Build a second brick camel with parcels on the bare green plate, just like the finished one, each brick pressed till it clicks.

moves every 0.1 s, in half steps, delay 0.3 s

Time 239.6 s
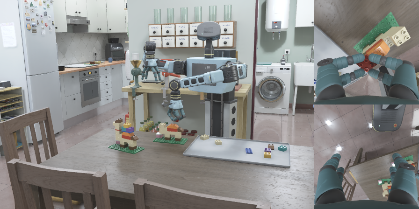C512 R488570797500600500574500433112t519434631i519566631m481566631r481434631e485551865 L522622698501600500453500589006t519511608i519489608m481489608r481512608e599552683

L465532521
L486532506499502504500t500490492i500515488m500516486r500485487
L498524501
Lt500489491i500516486m500517485r500484486
L502506499
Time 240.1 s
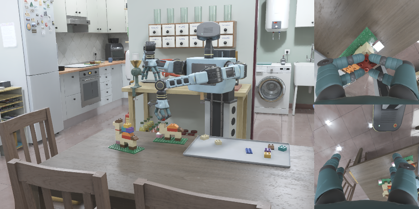C512 R488570797500600500574500433112t519434631i519566631m481566631r481434631e485551865 L505625708501600500456501590006t519511608i519489608m481489608r481512608e580556696

hold
L502500499i500517485m500518483r500483484
Lt500488490i500518484r500482484
hold
Lt500488489i500519483m500519481r500482482
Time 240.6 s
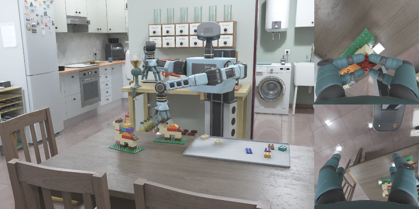C512 R488570797500600500574500433112t519434631i519566631m481566631r481434631e485551865 L505627708500600500457500590006t519511608i519489608m481489608r481512608e580557697

hold
L506498500
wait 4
L502502499496502499500
L503508497493504496500
L503508497493504496500
L502506499
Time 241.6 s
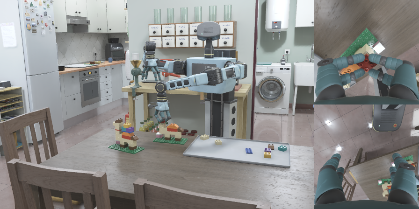C512 R488570797500600500574500433112t519434631i519566631m481566631r481434631e485551865 L505627708500600500457500590006t519511608i519489608m481489608r481512608e580557696

L502502499
hold
L504500499
hold
L503500503
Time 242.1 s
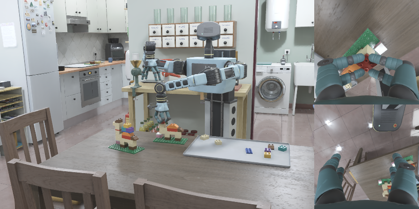C512 R488570797500600500574500433112t519434631i519566631m481566631r481434631e485551865 L505628707502600496459504591006t519511608i519489608m481489608r481512608e579557698

hold
L501500502
L500500500
hold
L502500499
L504504499
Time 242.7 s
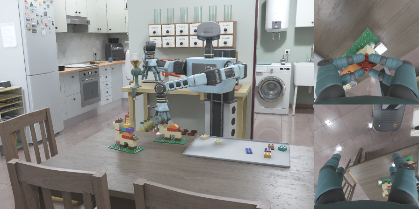C512 R488570797500600500574500433112t519434631i519566631m481566631r481434631e485551865 L505629707502600496459504591006t519511608i519489608m481489608r481512608e579558698

L504508499
L504512499
L504514499
L504516499
hold
hold
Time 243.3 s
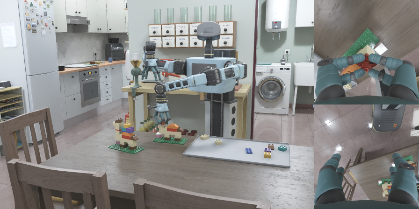C512 R488570798500600500574500433112t519434631i519566631m481566631r481434631e485551865 L505629707502600496459504591006t519511608i519489608m481489608r481512608e578558698

hold
L504504501500500500500
L504498501
hold
L504496499
hold
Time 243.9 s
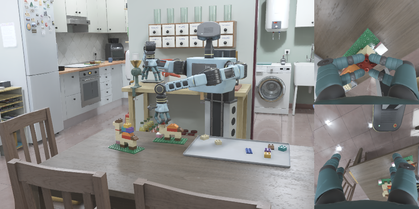C512 R488570797500600500574500433112t519434631i519566631m481566631r481434631e485551865 L505630707502600496459505591006t519511608i519489608m481489608r481512608e578558698

hold
hold
hold
Lt500493495i500510493m500511491r500489492
Lt500501500i500500499m500500499r500500501
